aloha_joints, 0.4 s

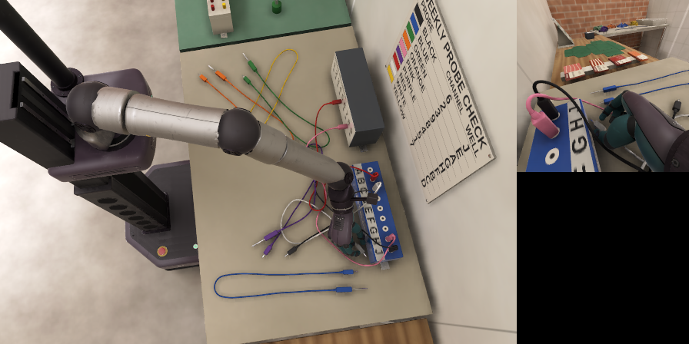R joints 22 86 8 49 99 -54 -4, 676 -366 25, 51 -39 -77, -61 -79 0, 10, tips 15 29 125, 15 64 125, 6 44 75, -10 40 66, -21 39 59. Torso joints 838. Base. Camera 422 -490 1168, 0 33 -94, 99 -14 -5
[0.381, 1.500, 0.143, 0.847, 1.735, -0.950, -0.072, 0.10, 0.015, 0.029, 0.125, 0.015, 0.064, 0.125, 0.006, 0.044, 0.075, -0.010, 0.040, 0.066, -0.021, 0.039, 0.059, 0.838, 0.000, 0.000, 0.000]

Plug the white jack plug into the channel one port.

[0.383, 1.517, 0.142, 0.836, 1.730, -0.940, -0.067, 0.10, 0.016, 0.029, 0.125, 0.015, 0.064, 0.125, 0.006, 0.044, 0.075, -0.010, 0.041, 0.066, -0.021, 0.039, 0.059, 0.838, 0.000, 0.000, 0.000]
